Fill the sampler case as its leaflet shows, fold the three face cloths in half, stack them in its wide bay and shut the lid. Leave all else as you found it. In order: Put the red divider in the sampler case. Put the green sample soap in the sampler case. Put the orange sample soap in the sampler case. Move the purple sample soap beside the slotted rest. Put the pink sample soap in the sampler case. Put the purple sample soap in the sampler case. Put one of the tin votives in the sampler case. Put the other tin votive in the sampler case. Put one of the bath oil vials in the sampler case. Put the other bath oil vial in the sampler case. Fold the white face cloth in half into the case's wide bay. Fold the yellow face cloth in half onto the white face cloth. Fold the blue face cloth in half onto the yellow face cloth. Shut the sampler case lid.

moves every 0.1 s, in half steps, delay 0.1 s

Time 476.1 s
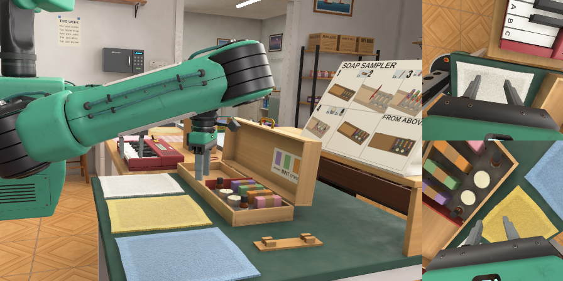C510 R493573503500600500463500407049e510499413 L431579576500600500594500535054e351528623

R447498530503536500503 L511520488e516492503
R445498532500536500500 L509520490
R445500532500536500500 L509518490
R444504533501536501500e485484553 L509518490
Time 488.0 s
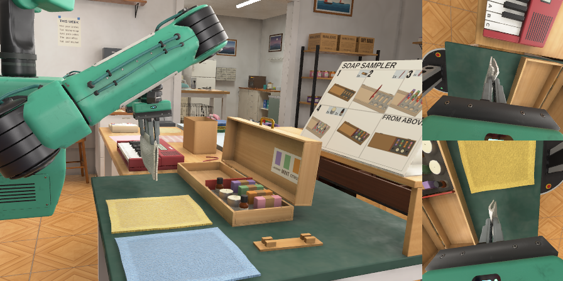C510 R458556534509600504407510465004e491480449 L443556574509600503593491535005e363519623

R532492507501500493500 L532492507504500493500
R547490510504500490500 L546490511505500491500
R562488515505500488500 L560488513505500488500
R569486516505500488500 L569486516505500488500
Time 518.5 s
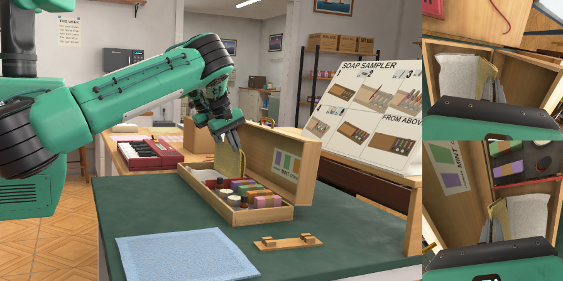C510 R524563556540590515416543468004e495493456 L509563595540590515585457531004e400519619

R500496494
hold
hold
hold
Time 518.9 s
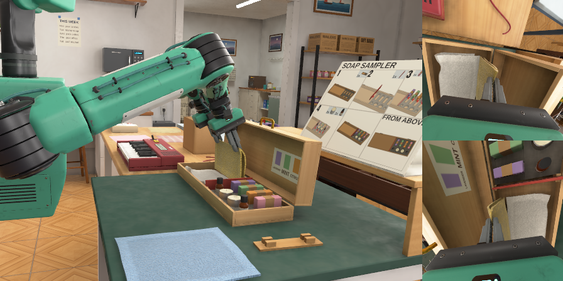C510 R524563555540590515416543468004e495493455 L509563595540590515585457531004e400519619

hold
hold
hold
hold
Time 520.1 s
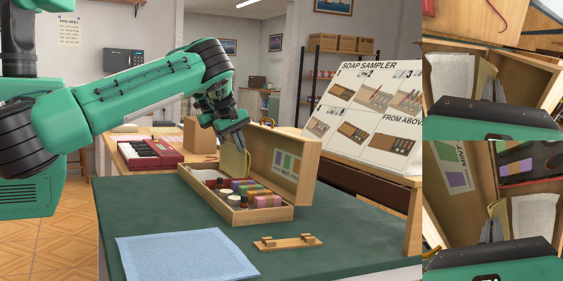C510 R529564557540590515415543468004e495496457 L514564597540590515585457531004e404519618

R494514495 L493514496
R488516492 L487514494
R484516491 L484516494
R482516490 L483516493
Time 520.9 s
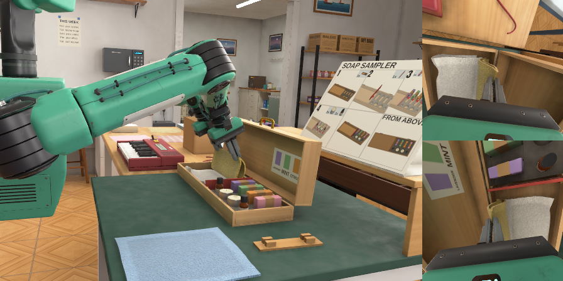C510 R523572555541590515416543468004e496496456 L508571594541590515585457531004e400522620

R480516490 L480518493
R478516489 L478518491e489502504
R478516489 L477516490
R478518489 L477514490
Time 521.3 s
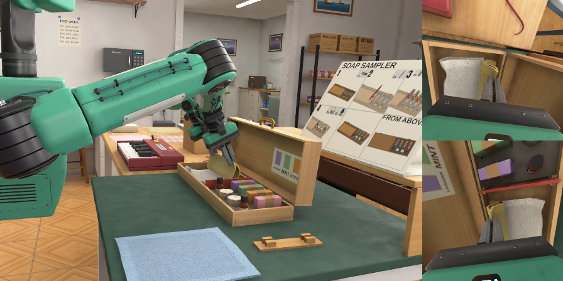C510 R519576553541590515416543469004e496496456 L504575593541590515585457531004e396523621

R477518490 L475518492
R477516490 L477518490
R478516489 L477516490
R482512490e496498504 L480512493
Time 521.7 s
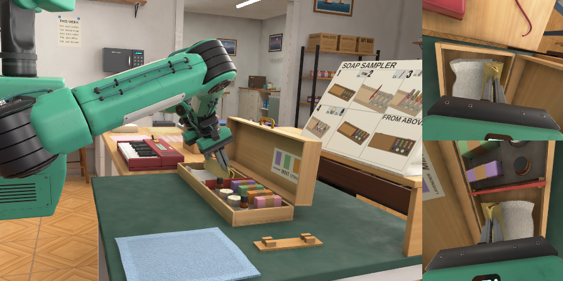C510 R514580551541590515416543468004e496496456 L499580591541590515585457531004e393525622

R487508494 L487508494
R493502496
L499498499
hold
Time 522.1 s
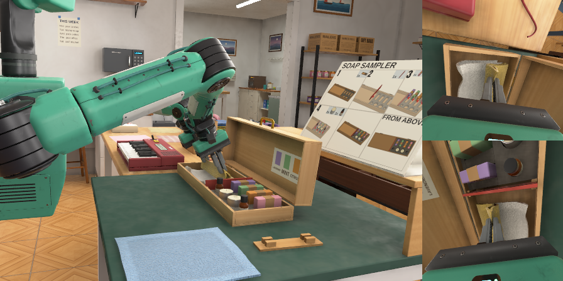C510 R512581551540590515416543468004e496495456 L498581590540590515585457531004e392526622

hold
R496500496 L494500498
R491504495 L490502496
R484506491 L484506494
R481508488 L481508491
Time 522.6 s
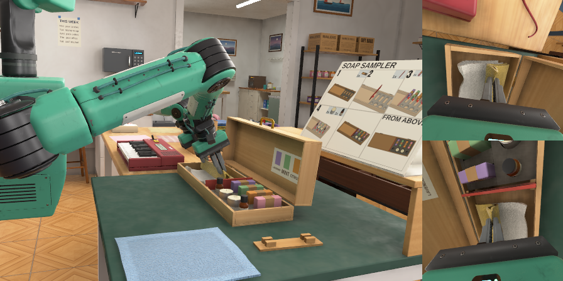C510 R511582551540590515416543469004e496495456 L496582590540590515585457531004e391526623

R480510490 L477510490
R478512489 L477512490
R478512489 L478512491
R480510490 L480510493
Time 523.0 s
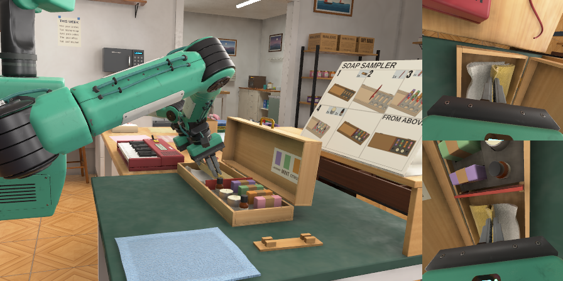C510 R506585548541590515416543468004e496495456 L491585588541590515584457531004e387527623

R481508491 L480508493
R483508493 L483508493
R484508491 L484506494
R485506492 L484506494
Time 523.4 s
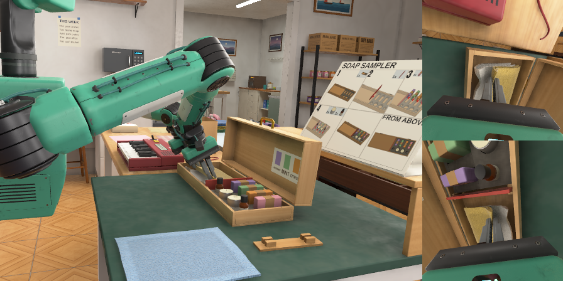C510 R503587547541590515416543469004e495495456 L488587587541590515584457531004e385528624

R487504494 L487504494
R490502494 L491502495
L494500498
hold
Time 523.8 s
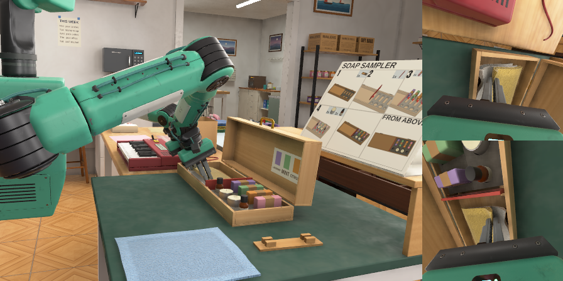C510 R501588546541590515416544468004e495495457 L486588586541590515584456531004e384529624

hold
R500496497500500500515 L499496499500500500515
hold
hold
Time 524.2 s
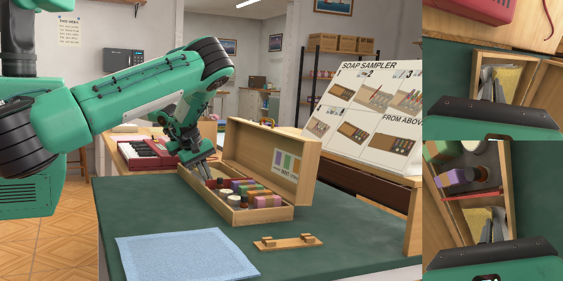C510 R501588546541590515416543468019e495495456 L486588586541590515584457531019e383529624

L500496497
hold
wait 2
R497490497 L497492497
R494484498 L496484496499500501500
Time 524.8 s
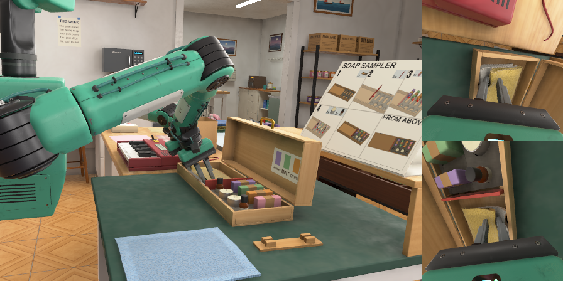C510 R501587546541590515416543468019e495494456 L486587586541590515585457531019e383529624

R491476495499500501500 L491476495e499484499
R490470494499500504500 L490468494499500504503e501482499
R487464491498500506500 L487464491499500507500
R487462488498500509508 L487462488498500509505
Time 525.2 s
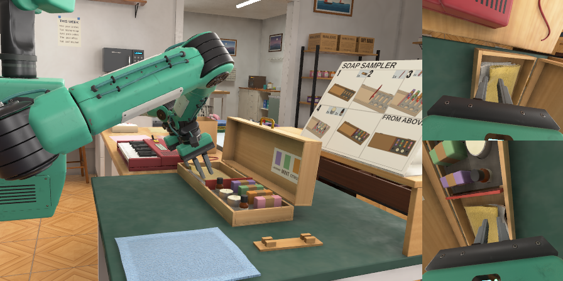C510 R499581546538591514415541468019e495492454 L484581585538591514586460532022e383526624

R485460484495500512500 L485458484496500510500
R483456480495500514510 L485454481495500514503
R485460481497500513500e505486483 L486460482497500513500
R489470485498500509500 L488472487496500510500
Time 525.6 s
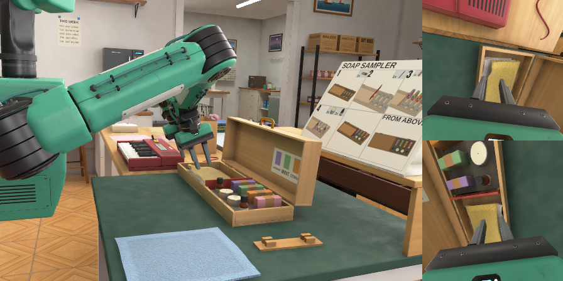C510 R496572542529595511411531467030e496488449 L480572582529595511589469533030e385522623

L494484492
R497496497499500501500
hold
hold
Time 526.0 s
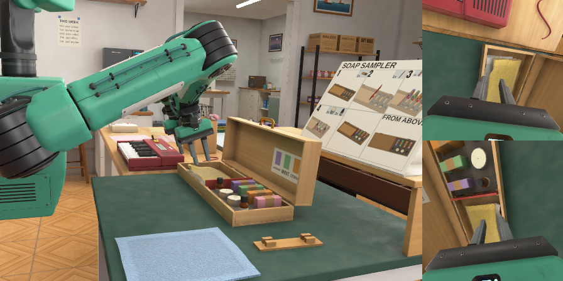C510 R495571542528595510411530466030e496488449 L480571581528596510590471533030e385521623

R496498483 L495498485
R492496466500500503505 L491496468500500503505
R488494441498500506500 L488494441498500506500
R484494422496500507505 L484494419496500507510
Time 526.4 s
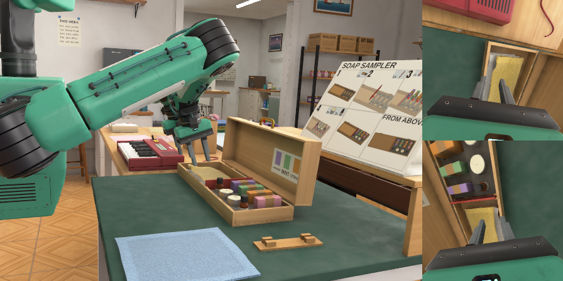C510 R494571535526596510410528466035e498486443 L479571575526596509590473533035e389520622

R482494409498500509500 L480494408498500509500
R478494404498500509505 L478492404498500509504
R477494402498500509500e511486421 L478492401498500509500e565478478
R478494404496500507504 L477494402498500509504e568478475
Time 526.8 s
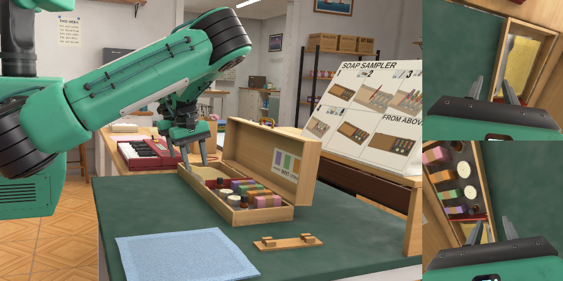C510 R489570513520598508409521465049e501483426 L474570552519598508592480534048e401517619

R480494402495500509500 L478494404496500507500e570480469
R483496402495500509500 L481494403496500507500e574484464
R490500403496500507500 L490498403496500507500e580486458
R495504403498502506500 L494502401496500507503e585488449
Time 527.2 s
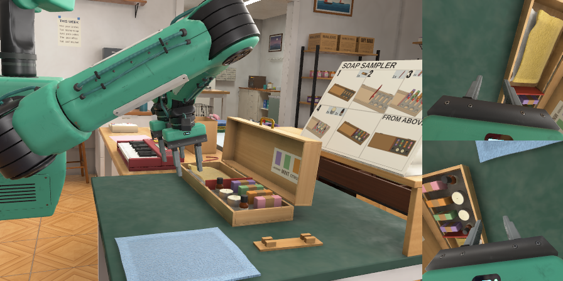C510 R487569495515599506408516465049e503481408 L471569534515599506592484535048e418513611

R501508402498502506500 L501506402496500507500e586490442
R507508402498500506503 L505508400498500506500
R508510403498500506500 L507510402499500504500
R507510402498500506500 L507510402498500506500
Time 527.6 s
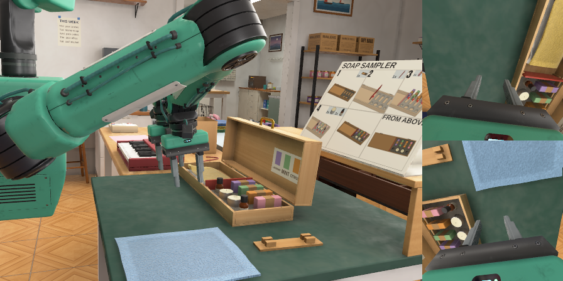C510 R488572471510599504407511465052e502485386 L473571511510599504593490535051e436511598

R505510403498500506500e478528398 L507510405498500506500
R507510405496500504500e472528398 L505510403496500504503
R507510405496500504500e467534399 L504510405497502503500
R507510405498500506503e460540398 L507508405497502503500
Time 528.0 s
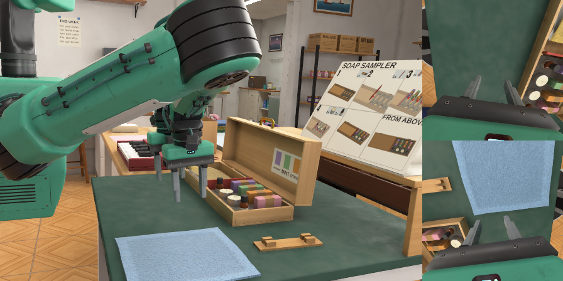C510 R490574450506600503407507465052e496492363 L475574490506600503594494535054e451511581

R507510405498500506500 L507508405498500506500
R505510406 L504510405498500506500e547506413
R505508406496500504500 L504510405496500504500e540504415
R505508406496500504500e438576410 L504510408497500503500
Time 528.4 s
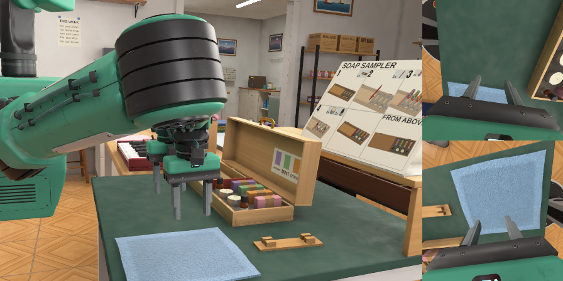C510 R492576432502600502406503465055e484503340 L477576472502600501594498535054e462512562

R508512416497500503500e440580423 L506512417497500503500
R508520427497500503500 L507518429497500503500
R507524447 L507524447
R506530463 L508530464
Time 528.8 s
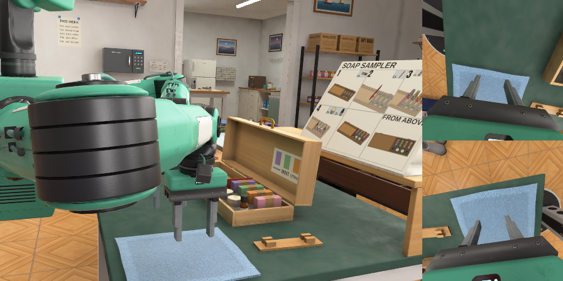C510 R494581416500600501406500465055e472518326 L479580456500600500594500535054e467515547

R508532473 L507532474
R509530478 L506530478
R503522484 L503522484
R501512490 L501514490
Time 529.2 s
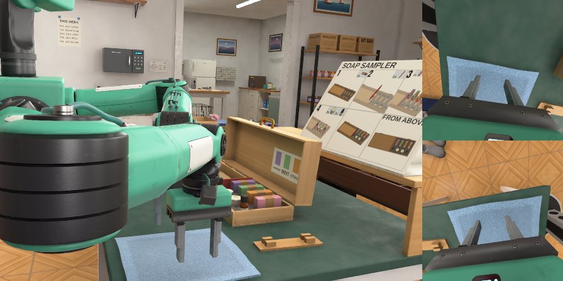C510 R496588411500600501406500465055e468523323 L480587451500600500594500535054e469519542

R500504497 L500506497
R500500500 L500500500
hold
hold
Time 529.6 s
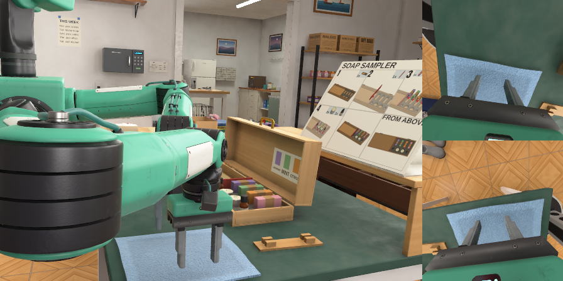C510 R496588410500600500406500465055e468523322 L481587450500600500594500535054e469520541

hold
hold
R497498503 L497498503
R498498506 L496498504
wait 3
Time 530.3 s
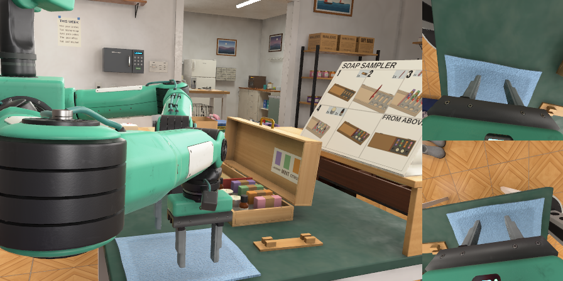C510 R496588411500600500406500465055e468523323 L481587451500600500594500535054e469520542

R497506500 L499506501
R494514500 L501516501
R494522500 L503526503
R497524500 L503528503
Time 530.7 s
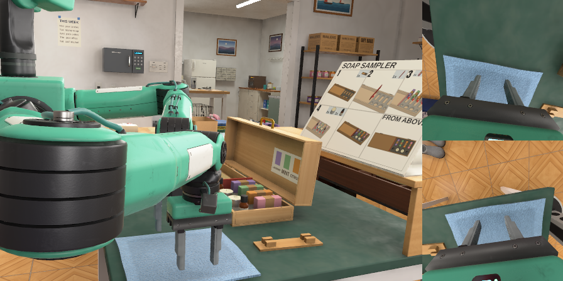C510 R496591411500600501406500465055e468524323 L481591451500600500594500535054e470522542

R497522500e503514500 L501524501
R497516500 L499518501
R497510500 L497510500
R499504501 L497506500
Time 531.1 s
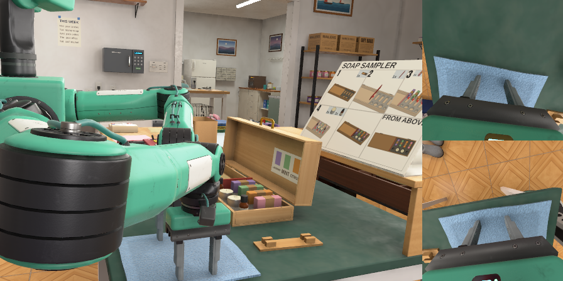C510 R495595411500600500406500465055e469525323 L482595451500600500594500535054e470524542

hold
hold
R499504501500500500493 L497504500500500500494
hold
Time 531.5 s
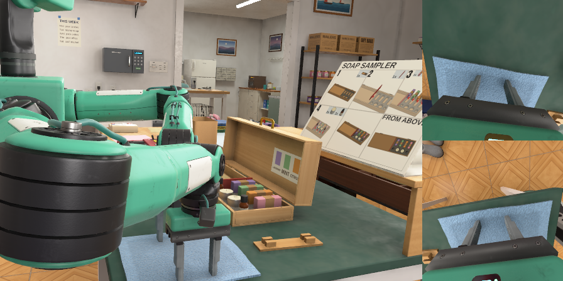C510 R495595411500600500406500465049e469525323 L481595451500600500594500535049e470524541

hold
hold
R499504501500500500494 L499504501500500500494
hold
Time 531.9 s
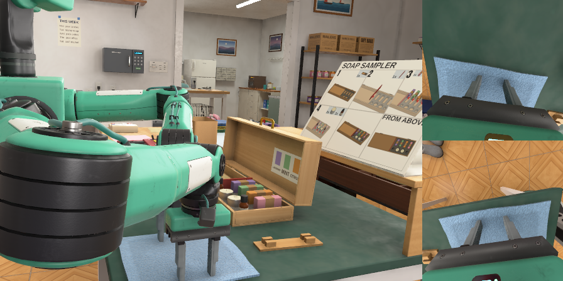C510 R495595411500600500406500465044e469525323 L481595451500600500594500535044e470524541

R499504501500500500493 L499504501500500500493
hold
R497504500501500499493 L499504501500500500493
hold
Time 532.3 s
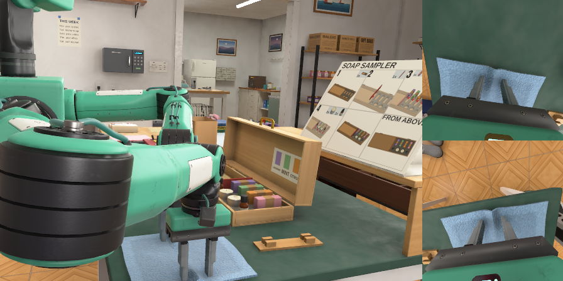C510 R495595411500600501406500465033e469525323 L481595451500600500594500535033e470524541

R497504500500500500493 L499504501500500500493
hold
R500504500500500500494 L499504501500500500494
hold
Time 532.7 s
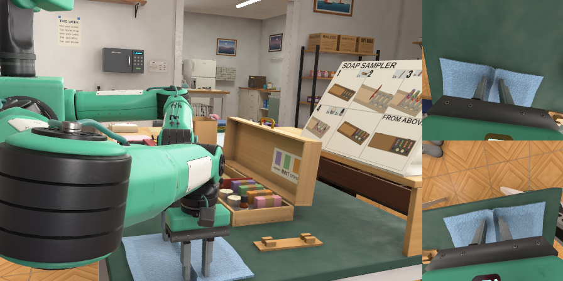C510 R495595411500600500406500465022e469526323 L481595451500600500594500535022e470524542

R500504500500500500493 L499504501500500500493
hold
R499504501500500500493 L499504501500500500493
hold
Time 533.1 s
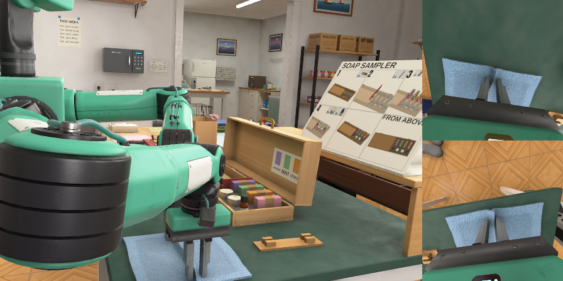C510 R495595411500600500406500465012e469525323 L481595451500600500594500535010e470524542

R499504501500500500496 L499504501500500500496
hold
R500504500500500500497 L499504501500500500497
hold
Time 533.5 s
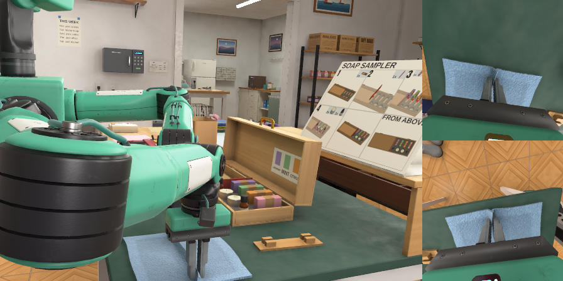C510 R495595411500600500407500465005e469525323 L481595451500600500594500535004e470524542

hold
hold
R500504500499500499497
hold
hold
